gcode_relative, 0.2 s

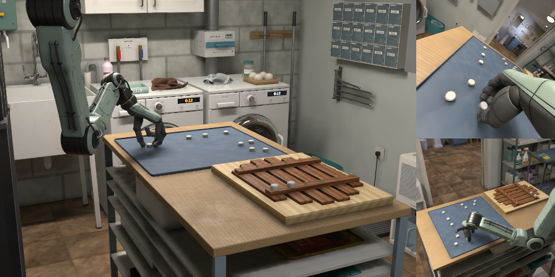R 402 398 23, 0 0 -100, 100 -9 0, 25, tips 19 34 149, 31 79 150, 8 78 150, -13 48 80. Base. Camera 27 -1492 568, 30 92 -27, 95 -31 0

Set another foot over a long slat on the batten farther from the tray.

G91 G1 X0.0 Y0.0 Z0.0 A0.0 B0.0 C0.0 S23.4
M100 (thumb) -0.2 2.0 0.1
M100 (index) -0.5 -2.6 0.6
M100 (middle) 0.0 -2.5 0.0
